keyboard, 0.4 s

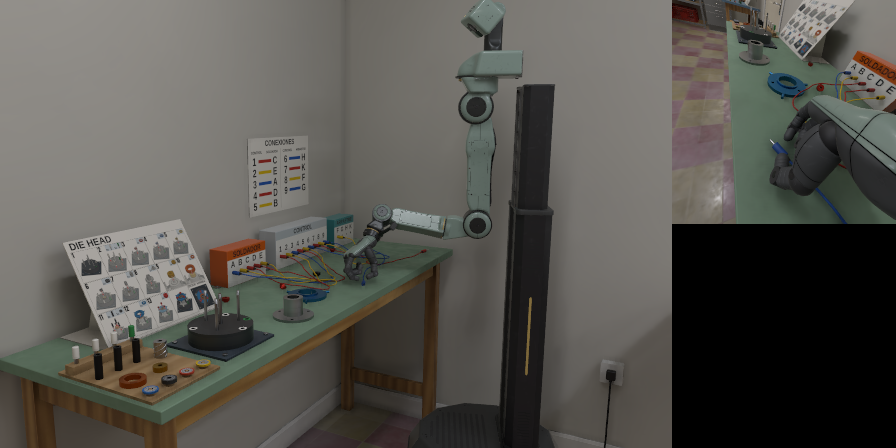R 94 572 2076, 14 94 -31, -92 1 -39, 13, tips 22 33 129, 24 80 131, 8 52 89, -13 49 79. Base. Camera 586, 0 18 98, 100 0 0

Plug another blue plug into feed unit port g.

> d1 f14 s2
